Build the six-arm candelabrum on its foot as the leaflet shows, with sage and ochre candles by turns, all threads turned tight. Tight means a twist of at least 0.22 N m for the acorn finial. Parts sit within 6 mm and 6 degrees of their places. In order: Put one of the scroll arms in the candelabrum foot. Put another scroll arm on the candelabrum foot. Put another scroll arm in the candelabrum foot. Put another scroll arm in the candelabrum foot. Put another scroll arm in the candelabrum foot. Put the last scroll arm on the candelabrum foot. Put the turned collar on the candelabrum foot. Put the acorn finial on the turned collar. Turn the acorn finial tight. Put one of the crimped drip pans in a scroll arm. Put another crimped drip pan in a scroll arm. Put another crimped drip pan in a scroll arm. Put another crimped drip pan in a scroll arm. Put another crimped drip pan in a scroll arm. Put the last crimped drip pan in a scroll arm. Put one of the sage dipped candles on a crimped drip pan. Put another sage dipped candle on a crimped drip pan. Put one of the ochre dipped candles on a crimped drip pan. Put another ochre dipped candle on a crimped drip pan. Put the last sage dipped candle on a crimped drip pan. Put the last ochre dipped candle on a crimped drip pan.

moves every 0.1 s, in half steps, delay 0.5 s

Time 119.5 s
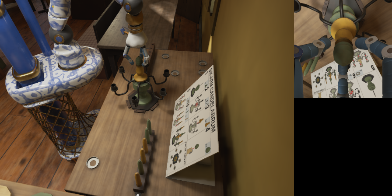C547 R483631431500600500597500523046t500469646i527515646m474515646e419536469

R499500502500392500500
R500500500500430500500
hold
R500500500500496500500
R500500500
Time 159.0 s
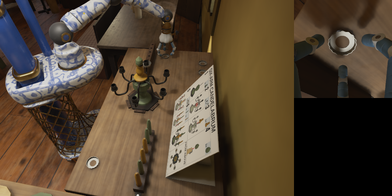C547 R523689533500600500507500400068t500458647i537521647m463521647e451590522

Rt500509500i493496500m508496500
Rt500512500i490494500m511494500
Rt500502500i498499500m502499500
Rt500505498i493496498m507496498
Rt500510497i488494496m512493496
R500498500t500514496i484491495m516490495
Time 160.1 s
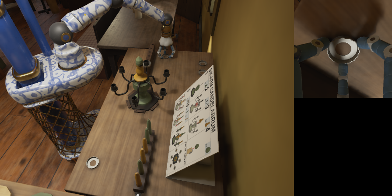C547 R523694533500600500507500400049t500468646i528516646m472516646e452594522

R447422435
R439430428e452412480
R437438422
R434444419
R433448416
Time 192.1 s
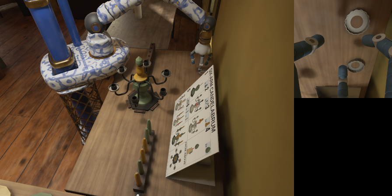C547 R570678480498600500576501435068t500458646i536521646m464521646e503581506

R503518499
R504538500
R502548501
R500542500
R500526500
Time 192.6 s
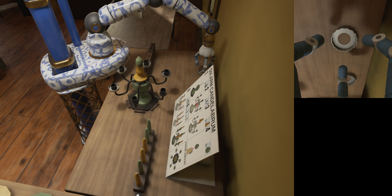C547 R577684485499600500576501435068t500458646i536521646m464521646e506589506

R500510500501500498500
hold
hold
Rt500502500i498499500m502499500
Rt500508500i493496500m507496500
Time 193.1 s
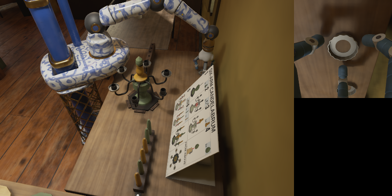C547 R577692485499600500576501435068t500458646i536521646m464521646e508595505

Rt500511500i490494500m510494500
Rt500508500i493496500m507496500
Rt500503499i495497499m505497499
Rt500507498i491495497m509495497
Rt500511497i486492495m514492495
hold
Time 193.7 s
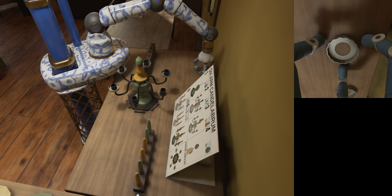C547 R577693485500600500576500435064t500460646i535520646m465520646e508595505

R500496500i488493496
R499480497
R494462493
R478442474
R459430451
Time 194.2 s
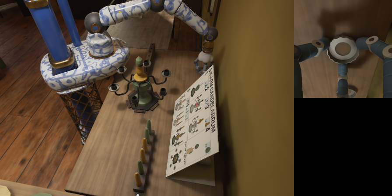C547 R577693485500600500576500435047t500469646i527516646m472516646e508595505

R446428431e472424489
R437434421e469428481
R433440416499500502500
R428442410
R428446410
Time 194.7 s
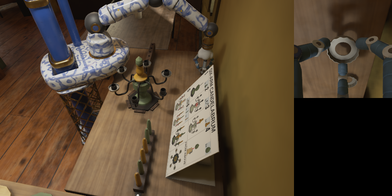C547 R574685481501600500576500435047t500469646i527516646m473516646e506589505

R428448410
R427450408
R426454407
R427458410
R427458410
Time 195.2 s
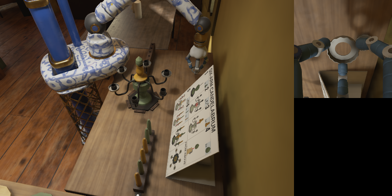C547 R557668460501600501576499435047t500469646i527516646m473516646e497569499

R426460407
R426464405e477482461
R426468405
R424472406
R427482410
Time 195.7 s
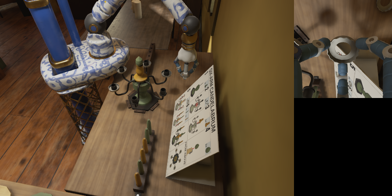C547 R538656437501600501576500435047t500469646i527516646m473516646e488557488

R433492416
R453506440
R473516465
R486516486
R494510493
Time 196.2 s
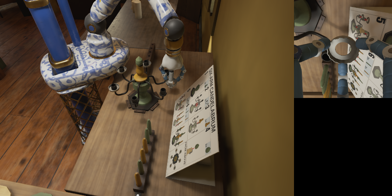C547 R518648413501600501576500435047t500469646i527516646m473516646e480552477

hold
hold
hold
hold
R501500518501500503500
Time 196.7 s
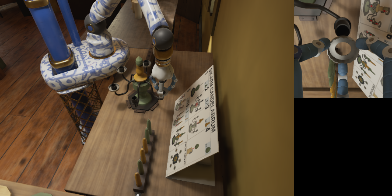C547 R508650402500600501576500435047t500469646i527516646m473516646e478553468

R506504533503500503500
R506504537503500503500
R506506528503500503500
R504506517
R503508508
R499512502
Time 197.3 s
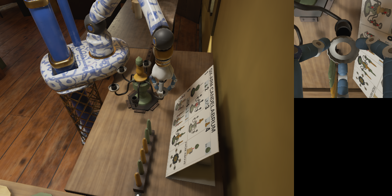C547 R508651404499600501576501435047t500469646i527516646m473516646e479553469

R498514499
hold
hold
R500500500
hold
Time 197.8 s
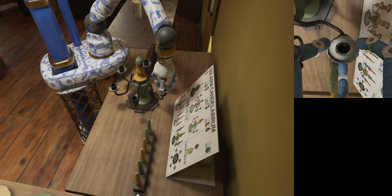C547 R510652409497600502576504435047t500469646i527516646m473516646e479553472

R500502500
R500508500
R500516500
R500522500
R500520500
R500512500
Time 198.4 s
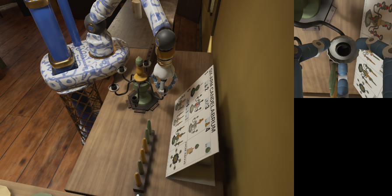C547 R510654409497600502576504435047t500469646i527516646m473516646e480553471

Rt500510497i489492497m512492496
hold
hold
Rt500505498i494496498m506496498
Rt500501500i500500499m500501500
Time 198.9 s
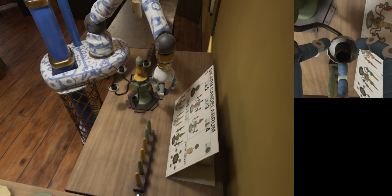C547 R510659409497600503576504435047t500469646i527516646m473516646e481555470

Rt500499500i501501500m499501500
Rt500499500i501501500m499501500
Rt500498500i502501500m498501500
Rt500497500i502501500m498501500
Rt500491500i507504500m493504500
Rt500492500
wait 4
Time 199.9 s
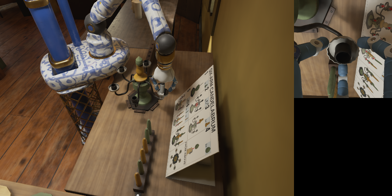C547 R510659409497600502576504435054t500465646i530517646m470517646e481555470

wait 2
R499490502
R501472503
R510458517500498500500
R523450544500496500500
R542456573500496500500e490476556
R560468591498494499500
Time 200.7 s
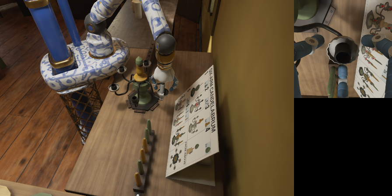C547 R510659409497600502576504435067t500458646i536521646m464521646e481555470

R577484598498492499500
R586500596501492498500
R594518588501492498500
R599534575501492498500
R602548563501492498500
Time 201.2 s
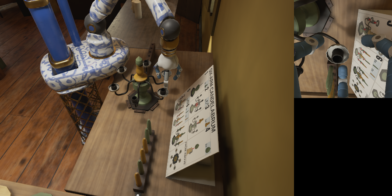C547 R516648420498600502577503437067t500458646i536521646m464521646e478550478

R601562550499492497500
R597574537499492497500
R593586527499494497500
R586592518502494496500
R575592511
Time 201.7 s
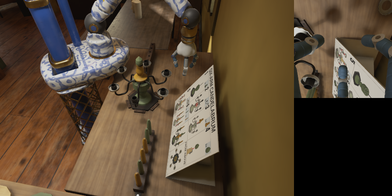C547 R540652442498600501582502442067t500458646i536521646m464521646e485553489

R559582504500496496500
R542562502
R524538499
R510516497
hold
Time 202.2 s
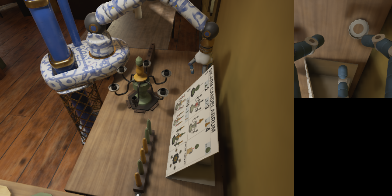C547 R565672450498600501585502448067t500458646i536521646m464521646e501575489

hold
R501500498
hold
R501510498
R502526501
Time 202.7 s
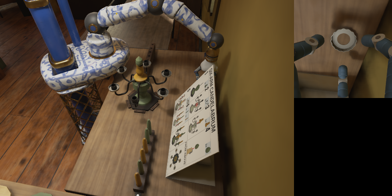C547 R573684451499600500586501449067t500458646i536521646m464521646e507590485

R502542501
R500546500
R498536499e506524502
R498518499
hold
hold
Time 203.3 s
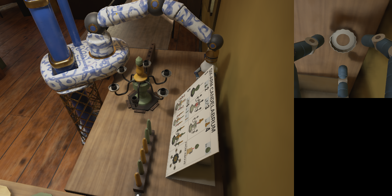C547 R573686450500600500586500449067t500458646i536521646m464521646e507592485

Rt500502500i498499500m502499500
Rt500508500i493496500m507496500
Rt500511500i490494500m510494500
Rt500502500i499500500m501500500
Rt500504499i495497499m505497499
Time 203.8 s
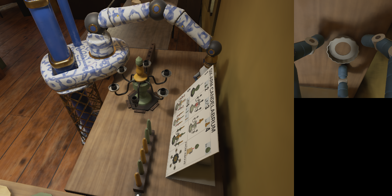C547 R573693450500600500586500449067t500458646i536521646m464521646e508597485

Rt500507498i490494497m510494497
Rt500513497i485491495m516491495
Rm513493496
R500496500i488493496
R500482500m512493496
R496462498
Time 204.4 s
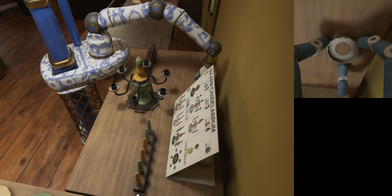C547 R573693450500600500586500449054t500465646i530518646m470518646e508597485

R482434497
R463416491
R443406486
R428406481
R420410478
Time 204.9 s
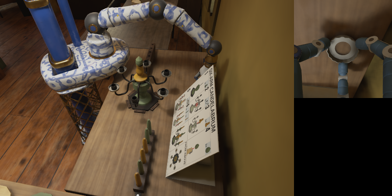C547 R573692450500600500586500449047t500468646i527515645m473516645e508596485

R415414474
R413420469e445422508
R410422466
R409426463
R407428458
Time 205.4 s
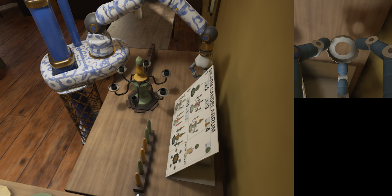C547 R562671448501600500586499449047t500468646i527515645m473516645e500574488

R407432453
R408436450
R409440443498500504500
R408444439
R409450433
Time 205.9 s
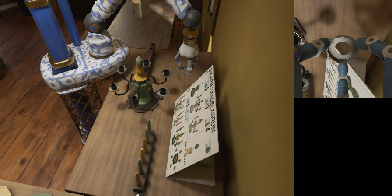C547 R539651440501600500586499449047t500468646i527515645m473516645e484553489

R410454429
R410464424
R412474419
R415490416
R419506413
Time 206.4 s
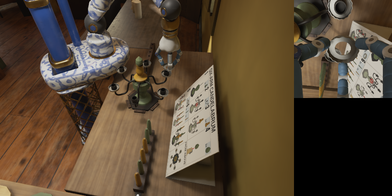C547 R515635427501600500586499449047t500468646i527515645m473516645e468541485

R426534416
R438560425500500500500e528534442
R457582446
R473590465
R487574484
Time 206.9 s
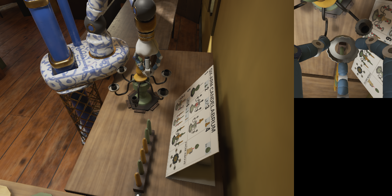C547 R491627408500600500586500449047t500468646i527515645m473516645e460538477

R496550494
R500528500
R500512500i487494496
R500504500
hold
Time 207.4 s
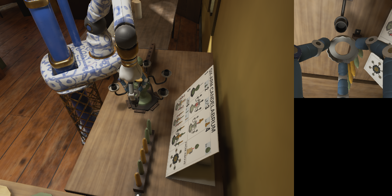C547 R477643391500600501586501449047t500468646i527515645m473516645e466546463

hold
hold
R500500517502500501500
R502502533504500502500
R503502536506500502500
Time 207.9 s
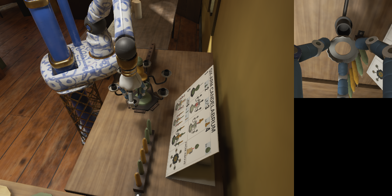C547 R476650390500600500586500449047t500468646i527516646m473516646e468549460

R501504529506500500500
R500506515
R500508506502500501500
R499512502
R500514500
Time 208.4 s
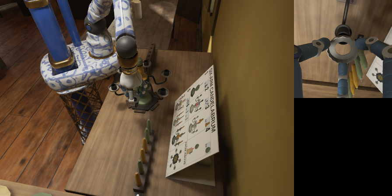C547 R477651394500600502586501449047t500468646i526516646m473515646e467548462

R500510500
hold
hold
hold
R500508500
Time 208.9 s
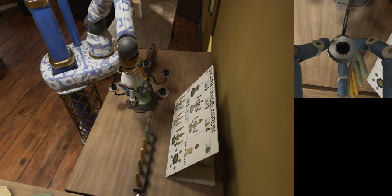C547 R477653397499600504586503449047t500468646i526516646m473515646e468548463

R500516500
R500522500
R500520500
R500512500i489493496m512494496
hold
hold
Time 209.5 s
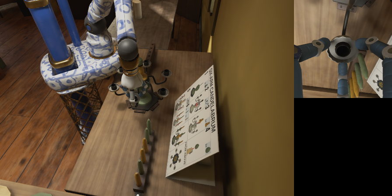C547 R477655397499600504586503449047t500468646i526516646m473515646e468548462

Rt500505498i494496498m506497498
Rt500499500i499500500m500499500
Ri501501500m499500500
Rt500499500i501501500m499501500
Rt500498500i502501500m498501500
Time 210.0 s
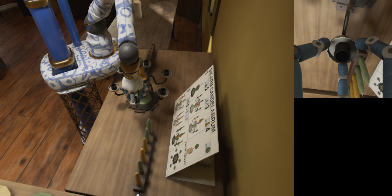C547 R477658397499600504586503449047t500468646i527516646m473516646e469550461

Rt500497500i502501500m498501500
Rt500495500i505503500m496503500
hold
hold
Ri502501501m498501501
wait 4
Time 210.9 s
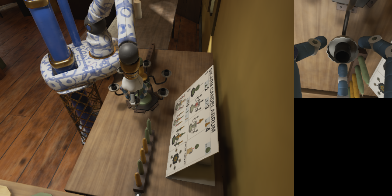C547 R477659397499600504586503449059t500462646i532519646m468519646e469550461

R500488500
R501468498500498500500
R509456484500488500500
R524458462499470497500
R528470457499468497500
R514486476498482499500
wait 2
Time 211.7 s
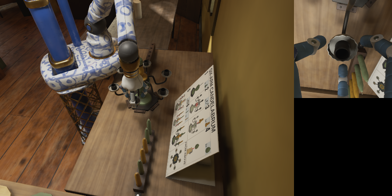C547 R477656397499600504586503449063t500461646i534520647m466520647e468549462

hold
R509500489500492500500t500505501i495497500m505497500
R517502474501480498500t500510501i490494500m510494500
R529508456499466497500t500511501i489494500m511494500
R537514442497456497500t500506500i495497500m505497500
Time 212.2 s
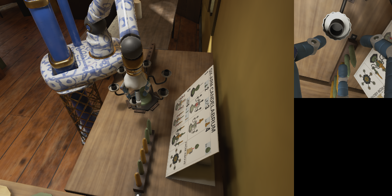C547 R481649391499600503594502465062t500461646i534520647m466520647e468550459

R539522436496452498500t500506498i494496498m506496498
R538526438496452498500t500503500i498498500m502499500
R530524452497462497500t500503499i497498499m504498499
R520518467497474497500t500506498i493496497m507496497
R509510482t500501500i499500500m501500500
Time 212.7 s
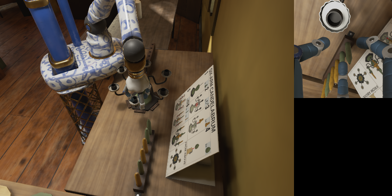C547 R484650385499600503598501478046t500469647i527516647m473515647e469553455

R504504495498496499500t500504499i495497499m504498499
Rt500498502i502501502m498501502
Rt500502500i498499500m502499500
R500500500t500498501i502502501m498501501
R497512501i502501501
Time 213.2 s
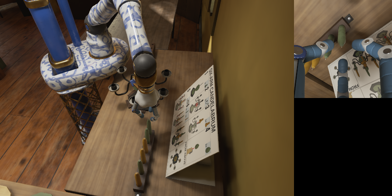C547 R492655372500600501599500514032t500476646i521512646m479512646e471564444

R494526504e508508501
R494538504
R499546502
R499550502
R500550500
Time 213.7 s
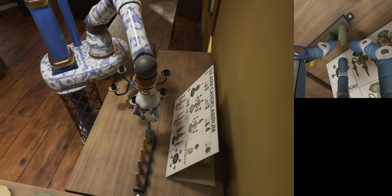C547 R493656371500600500599500516028t500478646i519511646m481511646e471564443

R500544500
R500534500
R499518502
R499506502
hold
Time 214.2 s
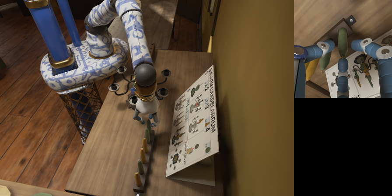C547 R492665371500600500599500516031t500476647i521512647m480512646e473568442

hold
Rt500505500i495497500m504498500
Rt500511500i490495500m509495500
Rt500503499i496498498m503498499
Rt500507497i490495495m509495496
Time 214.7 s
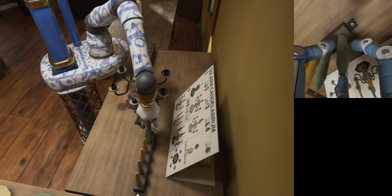C547 R492673372500600500599500516031t500476647i521512647m480512646e474571440

Rt500503500i497498500m502499500
Rt500503501i501500501m502499501
Rt500501499i498499499m502498499
Rt500505496i491494494m509494494
Rt500510494i485491491m514491491
Rt500510495i487492492m513493492
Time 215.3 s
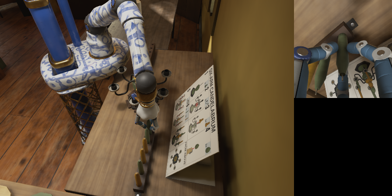C547 R492673372500600500599500516016t500483645i513508645m486508645e474571440

R500488500i487494493
R500472500
R500454500
R500444500
R503428503
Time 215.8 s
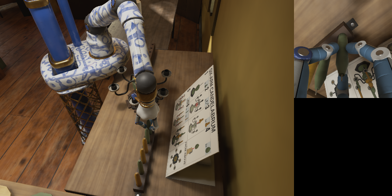C547 R492673372500600500599500516014t500484645i512507645m487507645e474571440

R505412513
R511400532
R518400552
R526408573
R533420589
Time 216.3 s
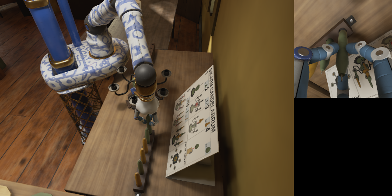C547 R492663372500600500599500516013t500485645i512507645m487507645e473567442

R537436601e489448580
R539448606
R541460612
R539468615
R541478618
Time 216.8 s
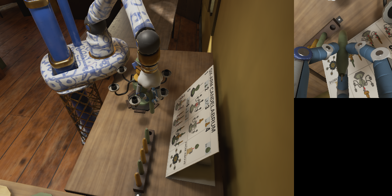C547 R497639384501600499599500516013t500485645i512507645m487507645e469553454

R542488619
R541498616
R538508608
R529516587
R520524558
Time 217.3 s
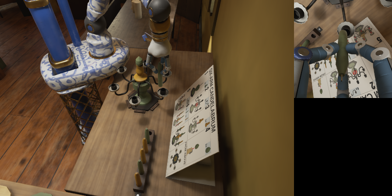C547 R507627412501600500599499516013t500485645i512507645m487507645e464541475

R509520530
R505512513
R502504505
hold
hold
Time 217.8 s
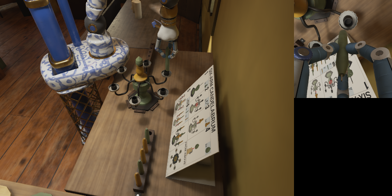C547 R517629439500600500599500516013t500485645i512507645m487507645e459537486

hold
R497506507500500504500
R493514512499500508500
R494514510
R498512506
R500512500
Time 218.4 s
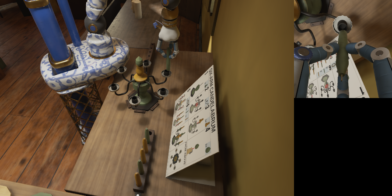C547 R518631442500600501599500516013t500485645i512507645m487507645e459537487

R500512500
R500508500
hold
hold
hold
